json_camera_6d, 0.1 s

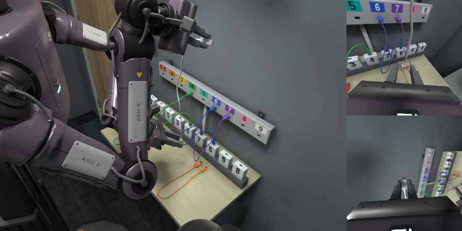R 76 -191 616, 71 9 70, -27 95 16, 15. L 18 92 894, 83 33 45, 20 57 -79, 32. Base. Camera 796, 0 -77 -63
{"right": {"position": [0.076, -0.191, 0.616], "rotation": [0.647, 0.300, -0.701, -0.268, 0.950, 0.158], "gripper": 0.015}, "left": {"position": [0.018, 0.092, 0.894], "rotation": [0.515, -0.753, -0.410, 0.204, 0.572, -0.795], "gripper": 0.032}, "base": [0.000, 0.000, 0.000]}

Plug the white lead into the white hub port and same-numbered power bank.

{"right": {"position": [0.076, -0.191, 0.616], "rotation": [0.647, 0.300, -0.701, -0.269, 0.950, 0.158], "gripper": 0.000}, "left": {"position": [0.020, 0.092, 0.894], "rotation": [0.514, -0.754, -0.410, 0.212, 0.574, -0.791], "gripper": 0.032}, "base": [0.000, 0.000, 0.000]}
